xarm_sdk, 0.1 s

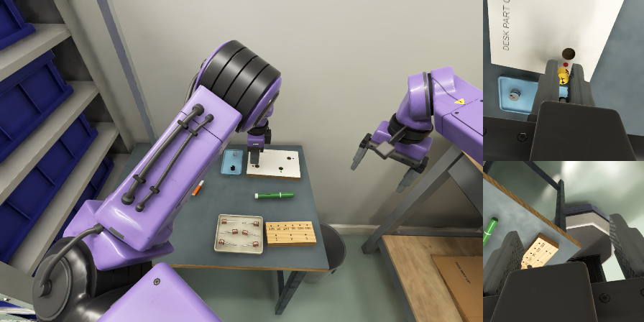R 587 30 196, 0 0 -100, 0 -100 0, 94. L 557 366 53, 0 0 -100, -80 -60 0, 14. Camera 112 52 610, 53 44 -72, 64 -77 0
right.set_servo_cartesian([586.8, 30.3, 195.9, 180.0, 0.0, 0.0])
right.set_gripper_position(850)
left.set_servo_cartesian([557.1, 366.2, 52.8, -179.9, 0.0, -53.1])
left.set_gripper_position(123)

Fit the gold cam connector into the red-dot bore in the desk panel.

left.set_servo_cartesian([559.5, 355.8, 51.6, -179.9, 0.0, -66.1])
left.set_gripper_position(0)
